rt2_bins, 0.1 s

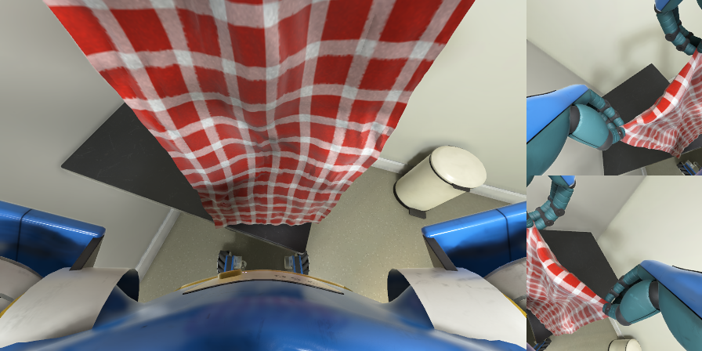R 246 -84 1291, -5 -1 -100, 99 11 -6, 0, tips 16 41 123, 21 56 125, 4 56 124. L 246 96 1290, -6 0 -100, -99 10 6, 0, tips 16 -42 122, 21 -56 124, 5 -55 124. Base. Head 0 60. Camera 118 0 1211, 50 0 -87, 0 -100 0

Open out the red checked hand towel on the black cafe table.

0 135 130 126 128 126 128 255 128 128 128 128 128 128 128 128 128 135 130 125 128 126 128 255 128 128 128 128 128 128 128 128 128 128 128 128 128 128
